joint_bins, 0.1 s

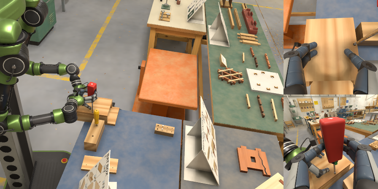R joints -14 -28 122 83 -75 10, 371 38 1026, 67 73 -13, 74 -67 0, 36, tips 0 -22 142, 12 31 148, -12 31 148. L joints -4 -32 125 46 -73 54, 370 113 881, 61 -13 -78, -30 -95 -8, 70, tips 0 44 145, 12 -43 147, -12 -43 147. Torso joints 677. Base. Camera 454 -1262 2108, 13 76 -64, 99 -9 9

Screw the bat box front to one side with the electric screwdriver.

128 128 128 128 128 128 43 128 128 128 128 128 128 128 128 128 128 128 128 128 128 128 111 128 128 128 128 128 128 128 128 128 128 128 128 128
